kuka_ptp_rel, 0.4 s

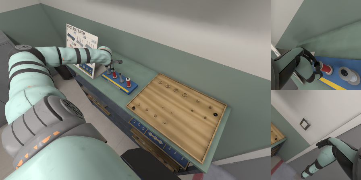R joints 103 99 -51 106 140 -117 75, 406 -351 507, 0 0 -100, 100 0 0, 81, tips 13 -10 103, 18 89 104, 3 90 105. L joints 18 93 -35 100 67 -67 102, 429 569 91, -1 0 -100, -64 -77 1, 6, tips 14 -26 90, 15 -51 91, 5 -37 58. Torso joints 280. Base. Head 40 47. Camera 98 52 583, 45 44 -77, 64 -76 -6

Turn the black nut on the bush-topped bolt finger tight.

R: PTP_REL {A1 -0.08, A2 -0.19, A3 -0.05, A4 -0.21, A5 -0.15, A6 0.05, A7 -0.10}
L: PTP_REL {A1 -3.62, A2 4.51, A3 -2.32, A4 -7.84, A5 26.31, A6 33.44, A7 -71.64}
L: GRIP(0.0)
L: SET_middle({middle_x 0.0, middle_y 0.0, middle_z -3.0})
